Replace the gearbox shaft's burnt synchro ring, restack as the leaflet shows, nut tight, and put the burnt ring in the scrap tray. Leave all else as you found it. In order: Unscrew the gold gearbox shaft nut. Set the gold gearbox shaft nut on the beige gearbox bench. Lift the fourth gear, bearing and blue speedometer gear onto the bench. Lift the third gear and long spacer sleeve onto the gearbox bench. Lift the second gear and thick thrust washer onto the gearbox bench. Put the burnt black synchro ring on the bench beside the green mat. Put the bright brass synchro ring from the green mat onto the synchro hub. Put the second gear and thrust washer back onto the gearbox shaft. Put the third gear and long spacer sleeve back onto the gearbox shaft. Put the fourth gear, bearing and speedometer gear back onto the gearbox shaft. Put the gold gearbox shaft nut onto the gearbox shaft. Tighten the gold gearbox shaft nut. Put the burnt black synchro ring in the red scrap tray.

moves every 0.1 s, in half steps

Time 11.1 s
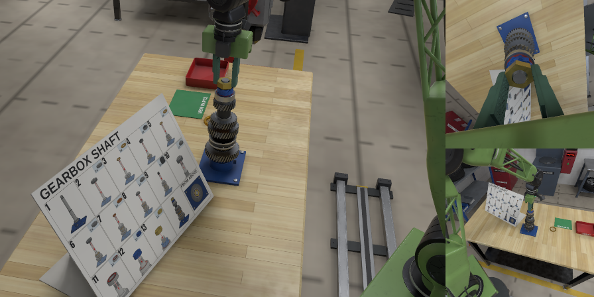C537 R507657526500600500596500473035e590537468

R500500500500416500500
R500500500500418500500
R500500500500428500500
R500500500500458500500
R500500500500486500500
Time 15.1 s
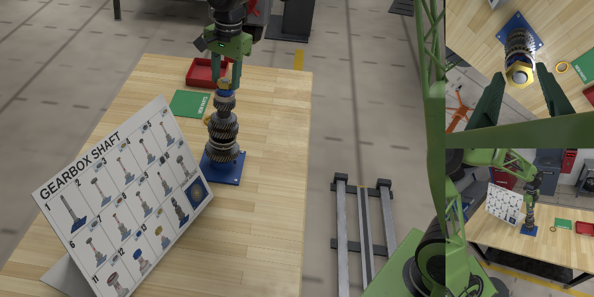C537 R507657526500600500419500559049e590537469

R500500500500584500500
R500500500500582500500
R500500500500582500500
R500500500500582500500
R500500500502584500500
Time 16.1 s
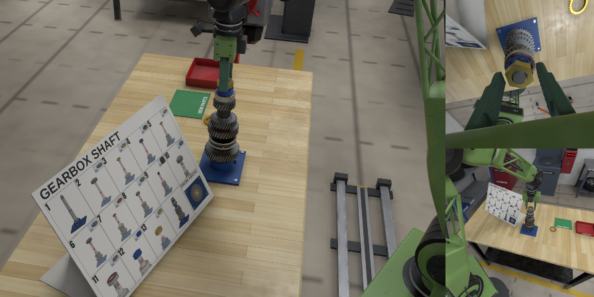C537 R507657526500600500514500599049e590537468

hold
R500500500
R500502500500500500460
R500500500500500500460
R500500500500500500460
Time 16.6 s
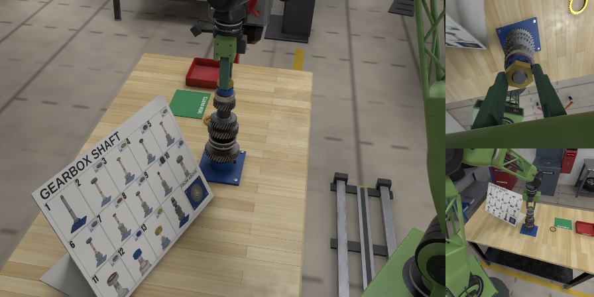C537 R507657526500600500514500599039e590537468

R500500500500500500461
hold
hold
R500500500500484500500
R500500500500452500500
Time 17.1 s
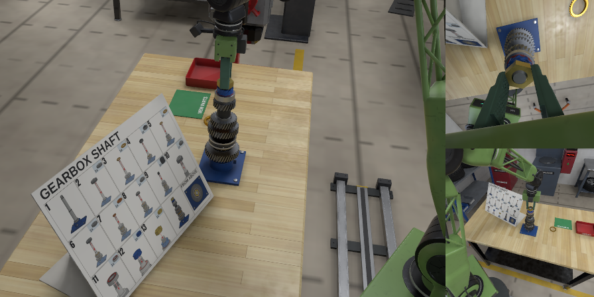C537 R507657526500600500505500600035e590537468

R500500500500428500500
R500500500500418500500
R500500500500416500500
R500500500500416500500
R500500500500418500500
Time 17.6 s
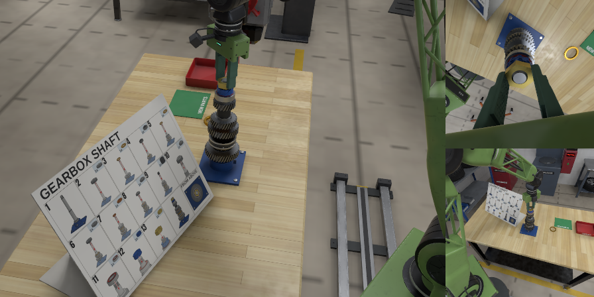C537 R507657526500600500441500581035e590537468

R500500500500418500500
R500500500500416500500
R500500500500416500500
R500500500500418500500
R500500500500418500500
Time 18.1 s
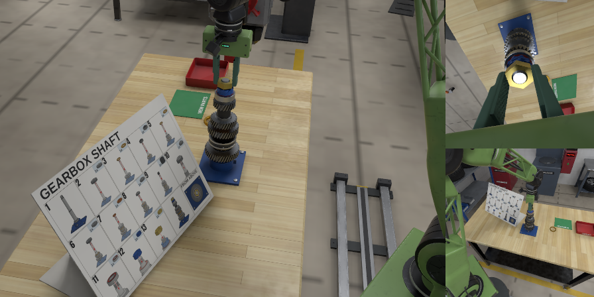C537 R507657526500600500400500509035e590537468

R500500500500416500500
R500500500500416500500
R500500500500416500500
R500500500500418500500
R500500500500418500500
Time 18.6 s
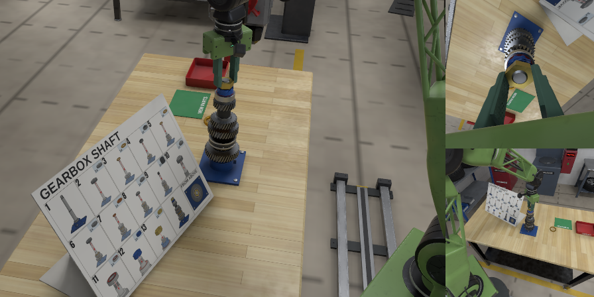C537 R507657526500600500418500443035e590537468

R500500500500416500500
R500500500500416500500
R500500500500418500500
R500500500500418500500
R500500500500416500500
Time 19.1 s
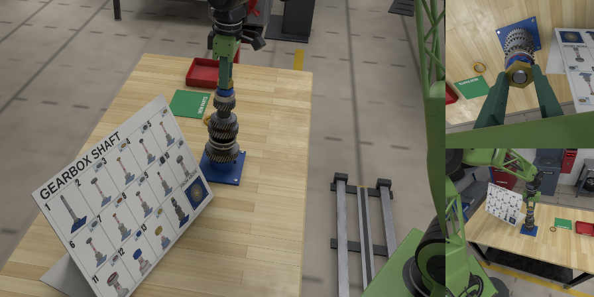C537 R507657526500600500489500401035e590537468

R500500500500416500500
R500500500500416500500
R500500500500416500500
R500500500500418500500
R500500500500418500500
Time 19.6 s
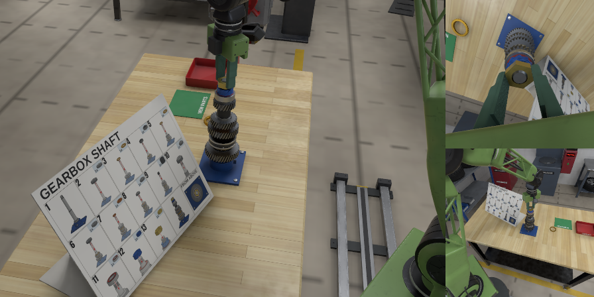C537 R507657526500600500561500421035e590537468

R500500500500416500500
R500500500500416500500
R500500500500418500500
R500500500500418500500
R500500500500416500500
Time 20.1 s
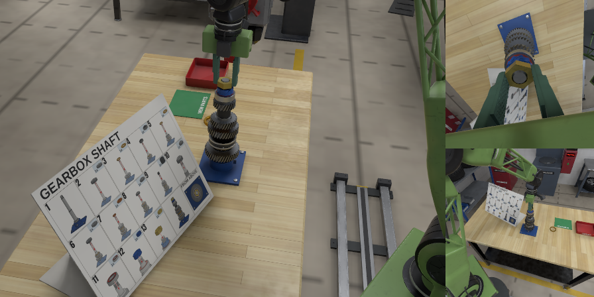C537 R507657526500600500598500479035e590537468

R500500500500416500500
R500500500500418500500
R500500500500438500500
R500500500500472500500
hold
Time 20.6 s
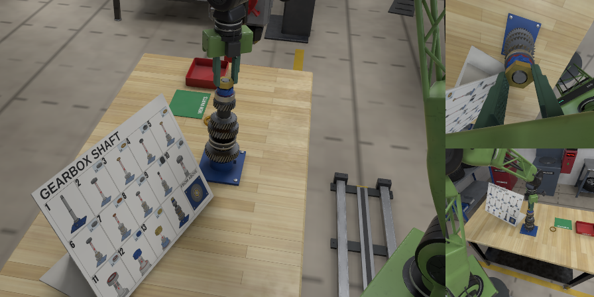C537 R507657526500600500593500537035e590537468

R500500500500500500500
R500500500500500500514
hold
hold
hold
hold
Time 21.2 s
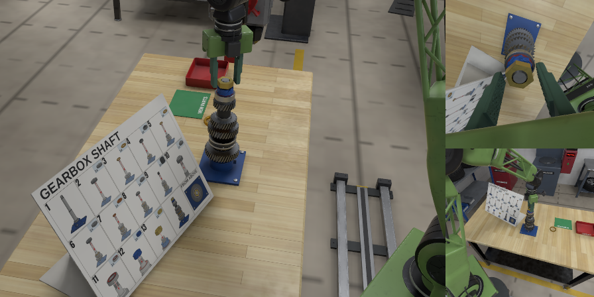C537 R507657526500600500593500537049e590537468

R500500500500522500500
R500500500500554500500
R500500500500576500500
R500500500500582500500
R500500500500582500500
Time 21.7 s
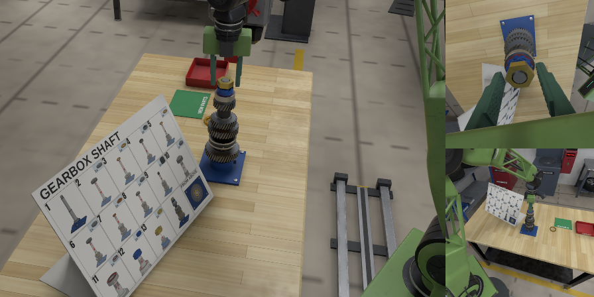C537 R507657526500600500599500488049e590537468

R500500500500584500500
R500500500500584500500
R500500500500582500500
R500500500500582500500
R500500500500584500500
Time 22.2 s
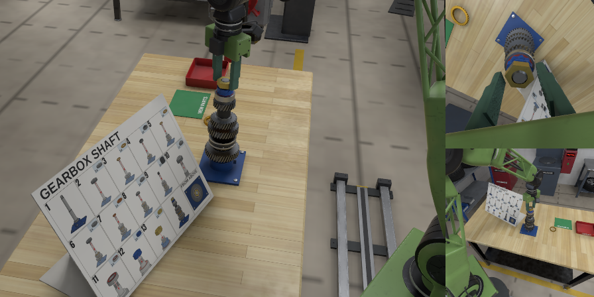C537 R507657526500600500563500422049e590537468

R500500500500584500500
R500500500500582500500
R500500500500582500500
R500500500500582500500
R500500500500582500500
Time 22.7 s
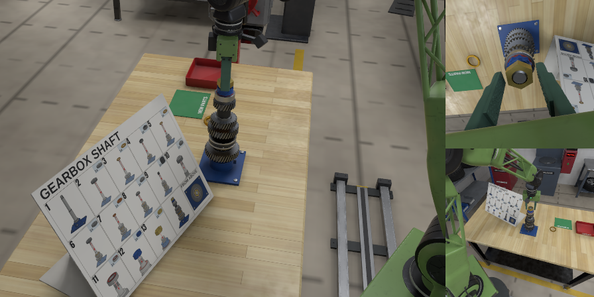C537 R507657526500600500491500400049e590537468

R500500500500584500500
R500500500500584500500
R500500500500582500500
R500500500500582500500
R500500500500584500500
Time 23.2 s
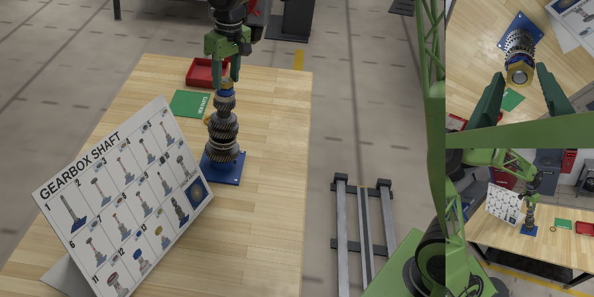C537 R507657526500600500424500435049e590537468

R500500500500584500500
R500500500500582500500
R500500500500582500500
R500500500500584500500
R500500500500584500500
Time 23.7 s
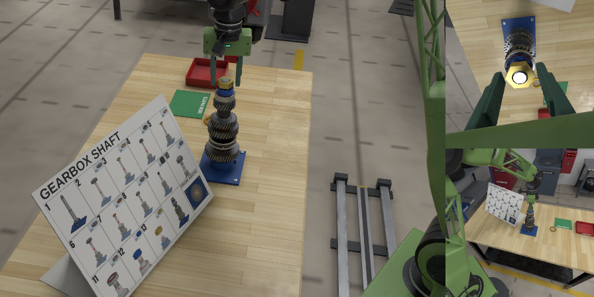C537 R507657526500600500400500507049e590537468

R500500500500582500500
R500500500500582500500
R500500500500582500500
R500500500500584500500
R500500500500584500500
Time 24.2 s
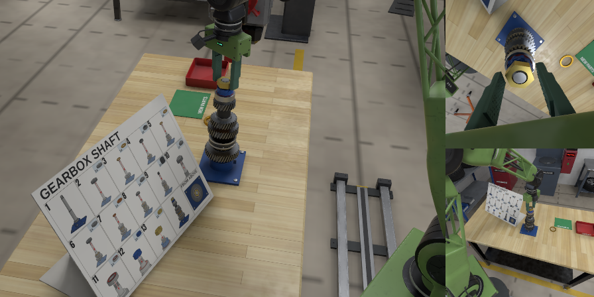C537 R507657526500600500434500575049e590537468

R500500500500582500500
R500500500500582500500
R500500500500582500500
R500500500500580500500
R500500500502556500500
